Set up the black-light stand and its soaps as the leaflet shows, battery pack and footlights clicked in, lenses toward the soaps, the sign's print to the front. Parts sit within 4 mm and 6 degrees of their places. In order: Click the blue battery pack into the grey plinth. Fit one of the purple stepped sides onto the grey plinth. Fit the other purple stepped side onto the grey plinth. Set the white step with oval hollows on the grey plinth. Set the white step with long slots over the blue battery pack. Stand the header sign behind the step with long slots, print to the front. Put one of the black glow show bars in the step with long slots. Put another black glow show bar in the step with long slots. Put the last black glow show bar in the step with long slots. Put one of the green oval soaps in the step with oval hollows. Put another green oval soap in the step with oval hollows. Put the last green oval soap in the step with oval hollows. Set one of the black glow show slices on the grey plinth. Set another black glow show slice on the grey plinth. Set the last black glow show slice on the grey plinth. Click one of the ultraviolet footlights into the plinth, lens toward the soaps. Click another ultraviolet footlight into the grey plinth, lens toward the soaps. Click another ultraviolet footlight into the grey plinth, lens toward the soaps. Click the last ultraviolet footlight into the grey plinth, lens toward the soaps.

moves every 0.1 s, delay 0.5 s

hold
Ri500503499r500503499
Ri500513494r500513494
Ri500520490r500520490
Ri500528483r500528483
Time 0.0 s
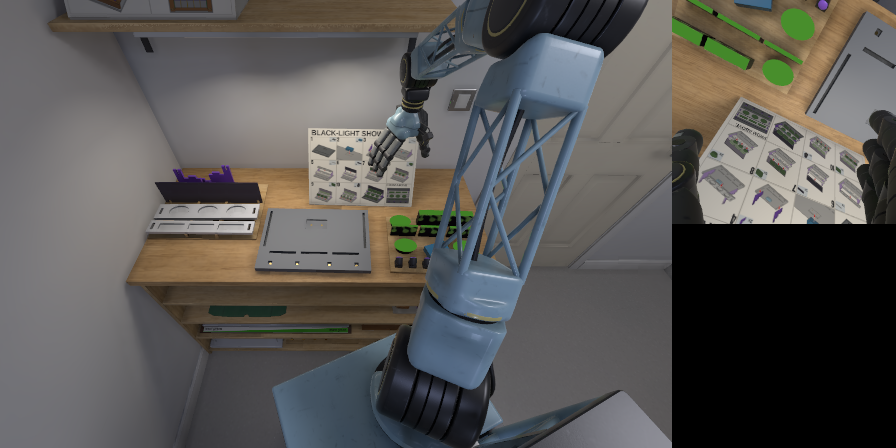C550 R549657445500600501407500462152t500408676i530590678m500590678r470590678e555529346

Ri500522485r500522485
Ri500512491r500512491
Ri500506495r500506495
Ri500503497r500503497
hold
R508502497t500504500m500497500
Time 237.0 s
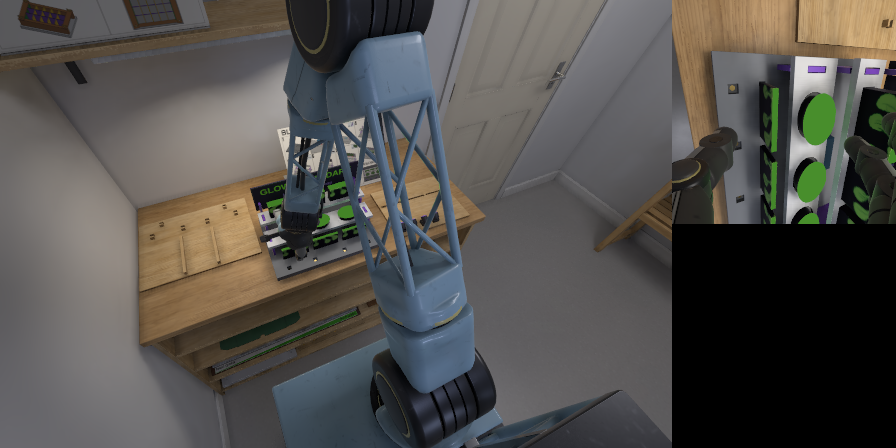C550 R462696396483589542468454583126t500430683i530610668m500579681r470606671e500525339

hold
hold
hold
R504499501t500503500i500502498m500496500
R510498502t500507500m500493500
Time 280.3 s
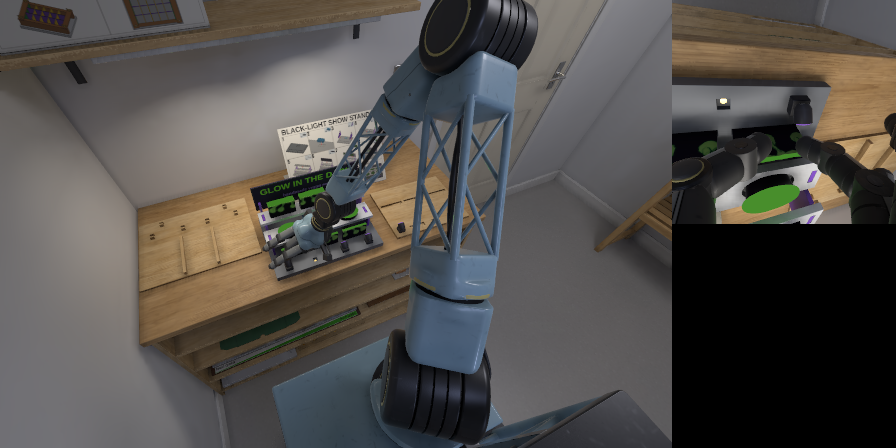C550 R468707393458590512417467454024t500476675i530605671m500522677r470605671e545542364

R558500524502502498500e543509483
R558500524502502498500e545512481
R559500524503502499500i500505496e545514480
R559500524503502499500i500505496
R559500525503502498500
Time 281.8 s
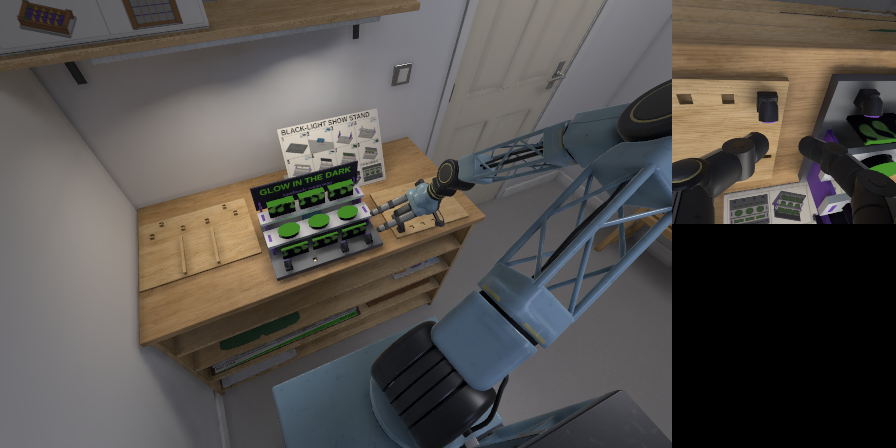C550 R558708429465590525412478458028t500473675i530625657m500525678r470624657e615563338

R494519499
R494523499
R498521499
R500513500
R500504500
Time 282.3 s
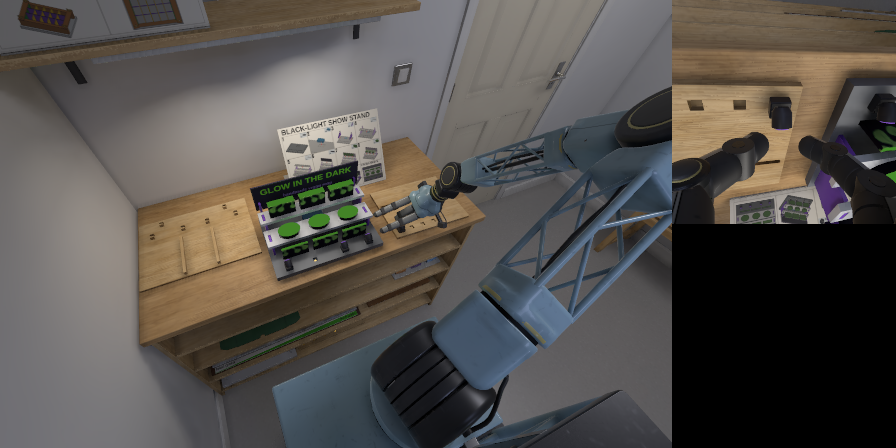C550 R560711430465590525412478458028t500473675i530625657m500525678r470624657e617565339

hold
hold
Rt500501500m500499500
Rt500504500m500496500
hold
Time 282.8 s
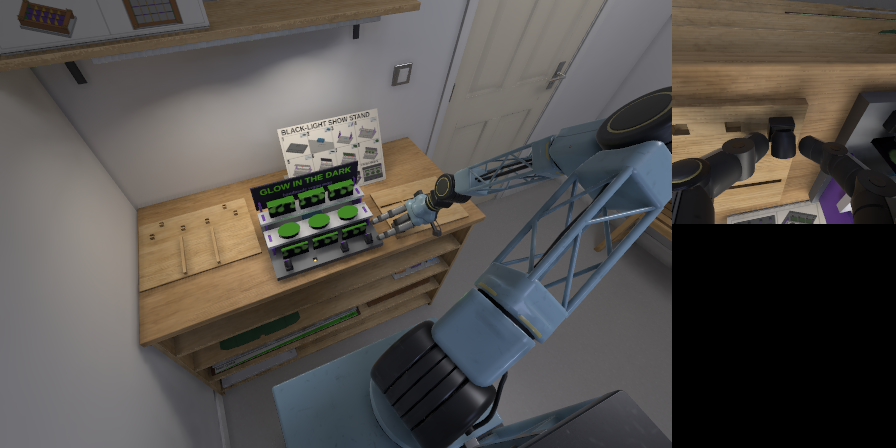C550 R559721430465590526412478459028t500473675i530625657m500525678r470624657e616570344

Rt500504500m500496500
Rt500504500m500496500
Rt500506498i500499501m500490497r500499501
Rt500519492i500496503m500470486r500495504
Rt500531484i500492506m500454472r500493506
Rt500532484i500493506m500453471r500492506
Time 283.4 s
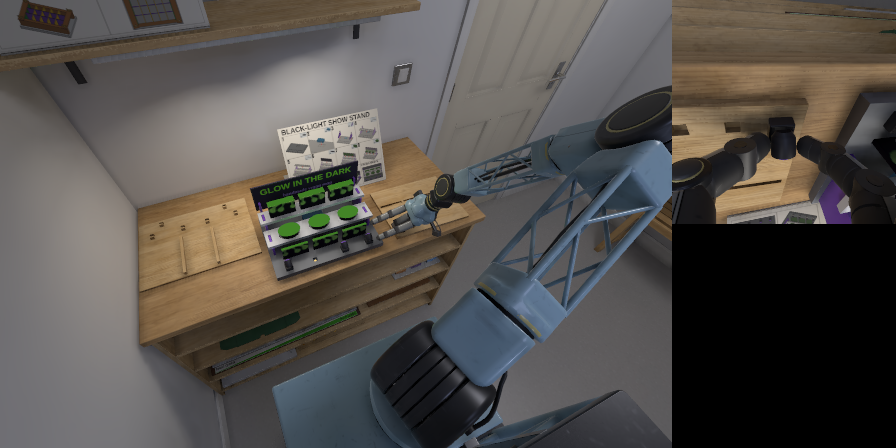C550 R559721430466590526412478459023t500475675i530625657m500522678r470624657e616570345

Rt500532484i500492506r500492506
Rt500532484i500492506m500453471r500492506
Ri500492506r500492505
R500498500i500492505r500492505
R499486499i500492505r500492505
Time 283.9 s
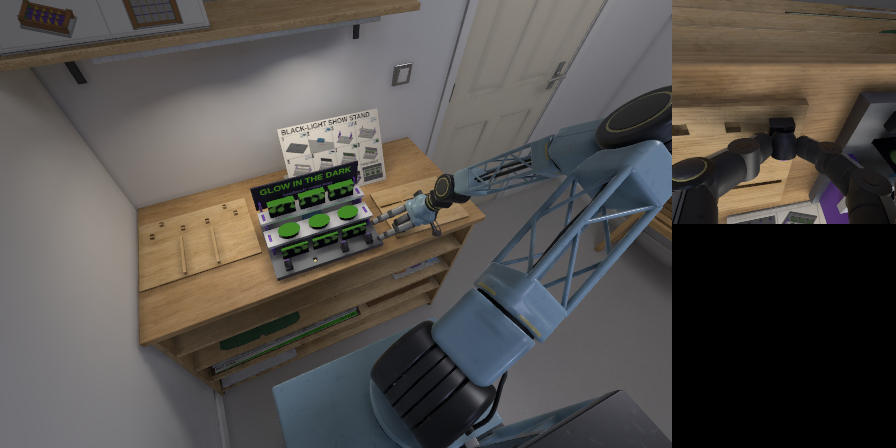C550 R559721430466590526412478459017t500478675i530619662m500519677r470619662e616570345

R496473496i500493504r500492505
R484467485i500493504r500492505
R470469474
R461480466
R455491461t500531484i500497501r500499500
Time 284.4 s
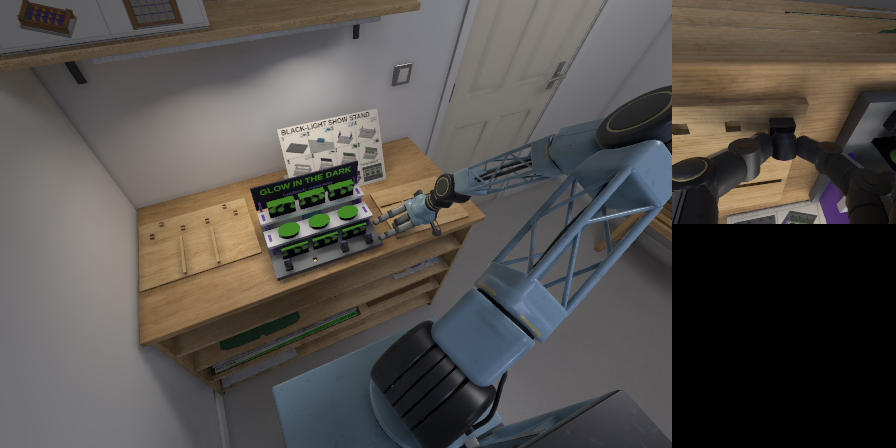C550 R559720430466590526412478459017t500479675i530607670m500519677r470607670e616570344

R452498461
R449500463
R447500468500498500500i500497501r500498501
R445500474499496501500
R448500481499497501500e457491519
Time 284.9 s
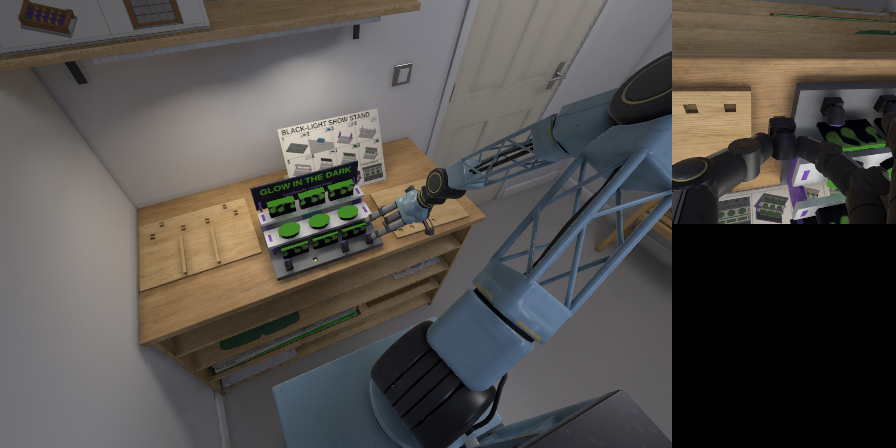C550 R545706418466590527411479459017t500479675i530600674m500519677r470598675e607554339

R452500487e458494518
R452501491e458496517
R449501494e458499517
R448502496e459502517
R450507496e462507520
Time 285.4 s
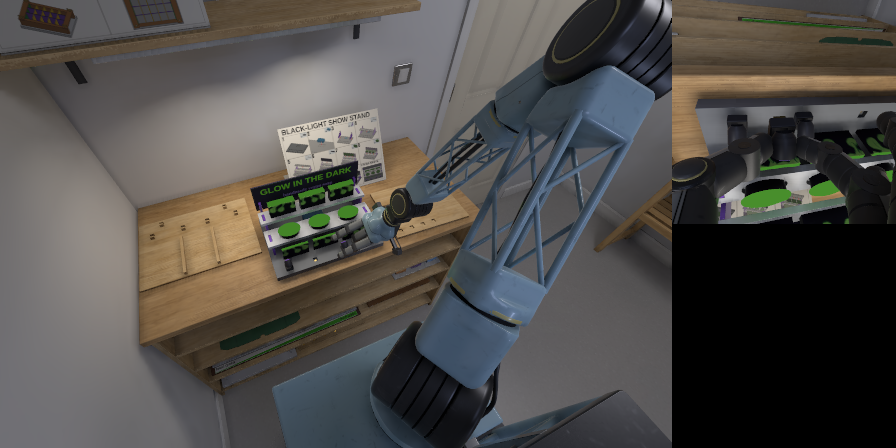C550 R516706401464590526413478456017t500479675i530595676m500519677r470596676e581541347

R456513496e464512522
R471519498e473516522
R487520499
R497512499
R500504500
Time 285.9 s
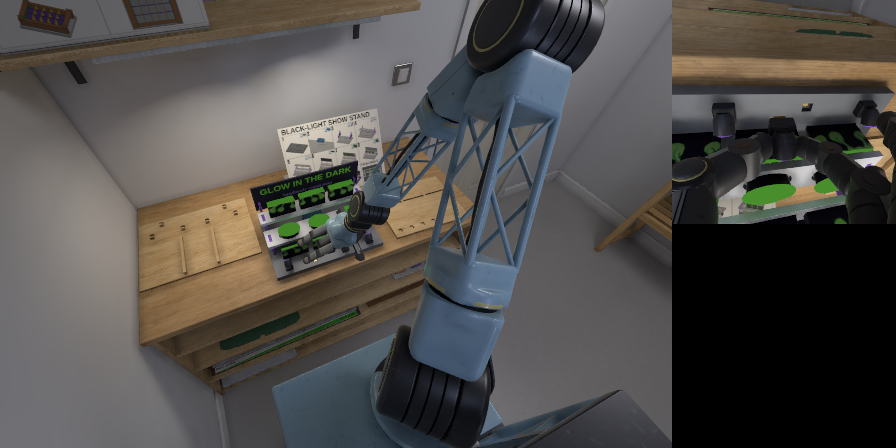C550 R489707398464590526413478456017t500479675i530595676m500519677r470596676e557539357

hold
hold
hold
R500501499
R500504499
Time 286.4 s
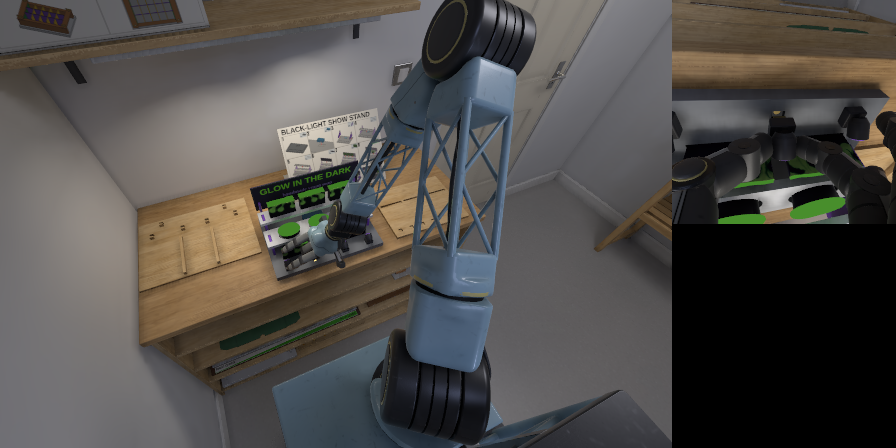C550 R478715397464590525413477456017t500479675i530595676m500519677r470596676e545546367

R500505499
R500505500
R500505500
R499506500
R499507500
R498509500t500532484m500451469r500499500
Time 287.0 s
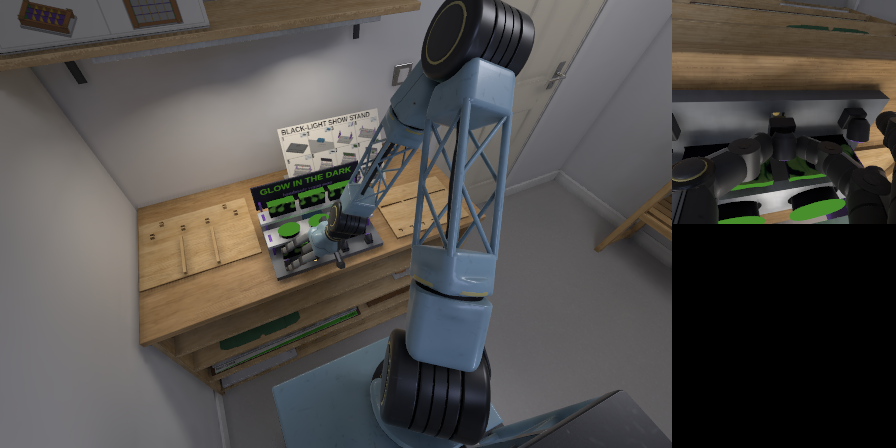C550 R478716397464590525413477456017t500479675i530595676m500519677r470596676e545547368

R498510501
R498511501
R497513500
R497514501
R499501501
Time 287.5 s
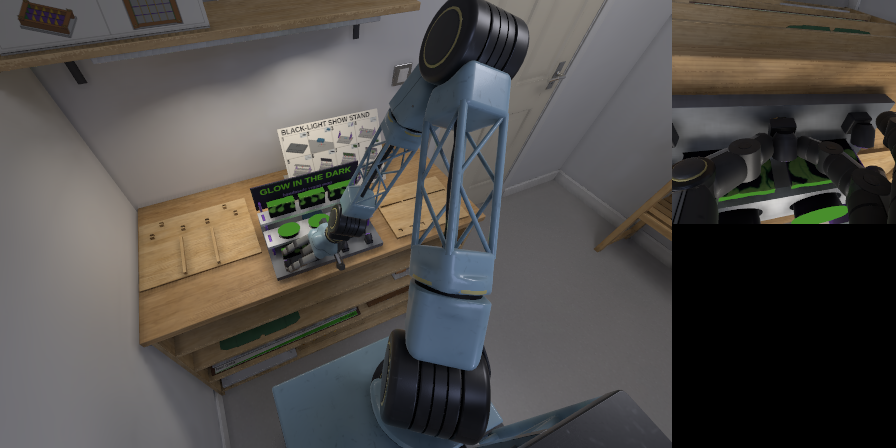C550 R478718397464590526413478456017t500480674i530595676m500520677r470596676e545548370

hold
hold
Rt500532483m500450469
hold
hold
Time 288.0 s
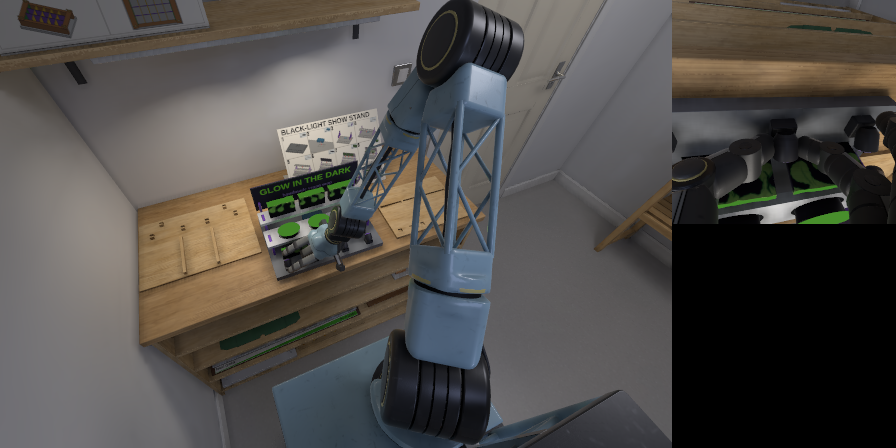C550 R478719397464589526413478456016t500481673i530595676m500520676r470595676e544550372

R500500500
hold
hold
hold
Rt500528486m500456475
Rt500512495m500480492
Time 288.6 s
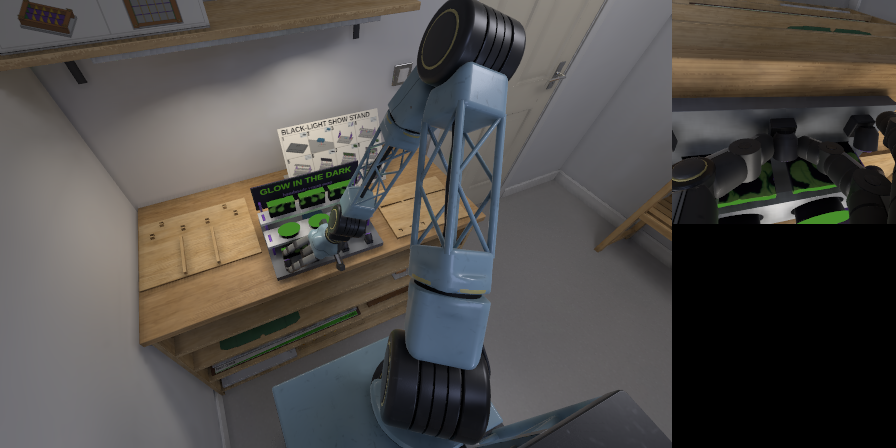C550 R478719397464590525413477456017t500480674i530595676m500520677r470595676e545549371

Rt500499500m500499500
Rm500500501
Rm500500499
Rt500499500m500500499
Rm500500499
hold
Rm500499500
hold
R500499500
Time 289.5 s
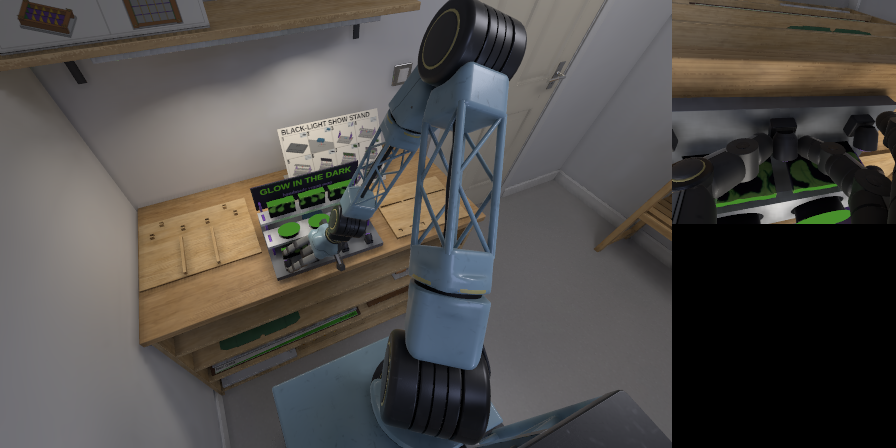C550 R478719397464590525413477456022t500478674i530595676m500523677r470595676e545549371

R498490503499500499500m500498500
R497479506498500498500t500500499
R497474508497501495500
R498477509495501493500i500504498m500501500r500504498
R497479510494501493500t500498501i500515492m500502500r500516491
R498479511495501492500t500497502i500520488m500503501r500520489
R498478511495501492500t500497502i500519488r500520488
R496477511494501492500t500497502i500515489m500502501r500515489
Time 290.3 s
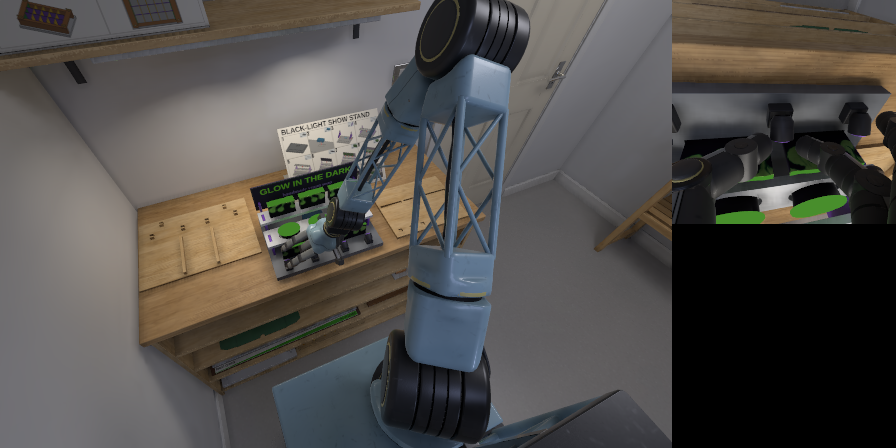C550 R477713399466591524413479457021t500477674i530595676m500522677r470595676e542544367

R497475512493501491500i500510493e464488477
R498474513493501489500i500506495r500505496e472491481
R498474513493502489500i500503497r500505496e478494486
R498474514494502490500r500504496e481496490
R497473515494501491500
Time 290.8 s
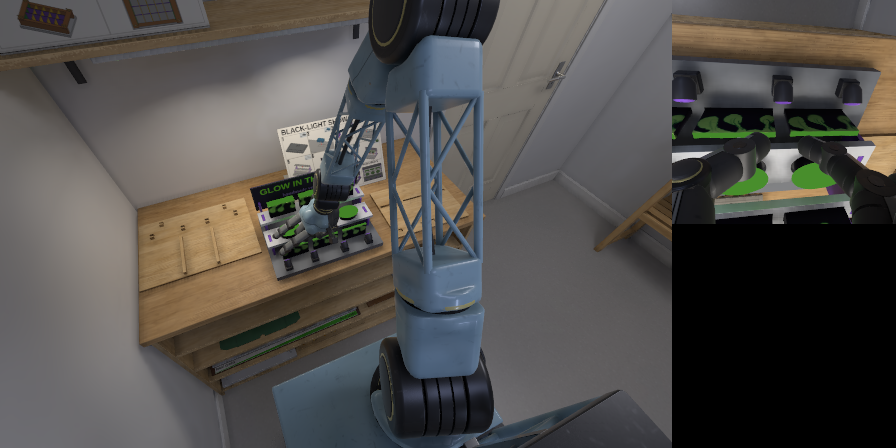C550 R477701404478596515410486460026t500474675i530616664m500524678r470617663e523531353

R498479512496501493500r500503498
R499491506i500501500r500505496
Rr500503497
hold
R500500500
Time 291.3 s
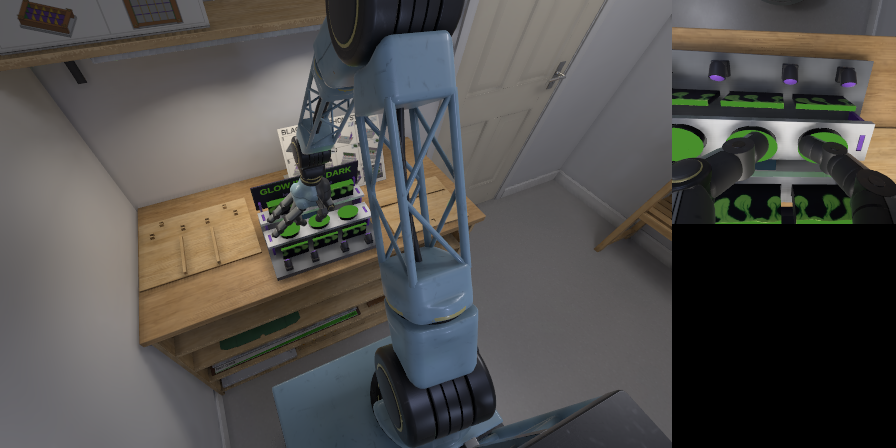C550 R476687411495600503407497463029t500473676i530624657m500525678r470622659e509527344

Rr500503497
hold
hold
hold
hold
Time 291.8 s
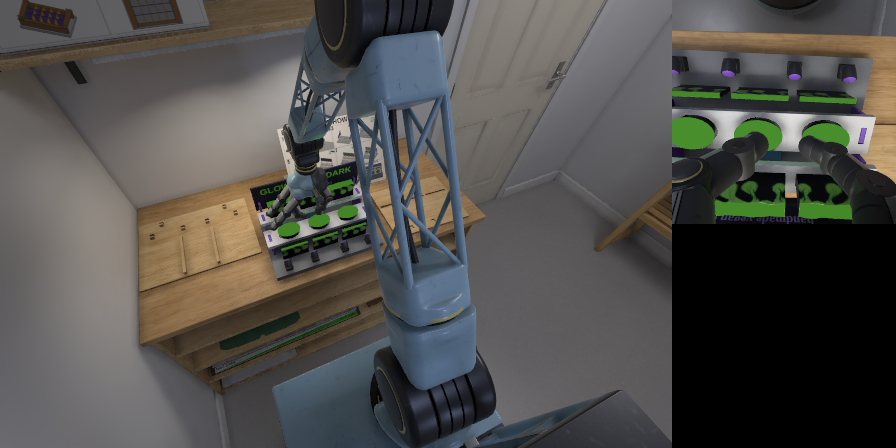C550 R475683413500600501407500464029t500473676i530625657m500525678r470622659e506526343

hold
hold
hold
hold
hold
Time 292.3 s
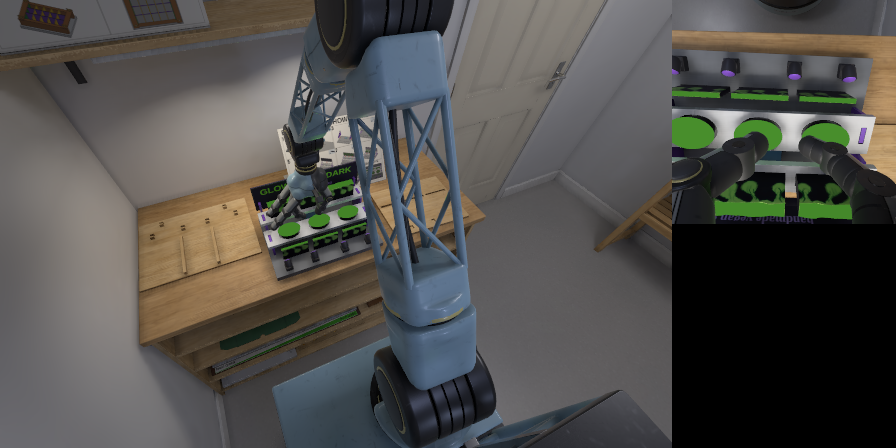C550 R475683413500600501407500464029t500473676i530625657m500525678r470623659e506526343

hold
hold
hold
hold
hold
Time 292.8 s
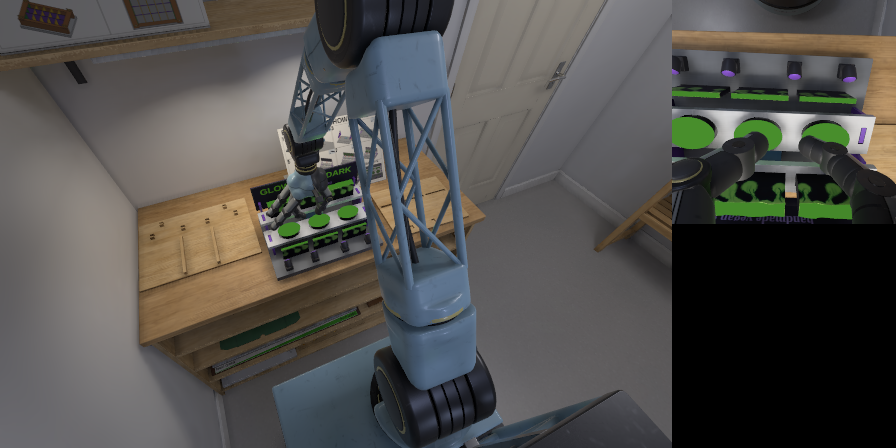C550 R475683413500600501407500464029t500473676i530625657m500525678r470623659e506526343

done
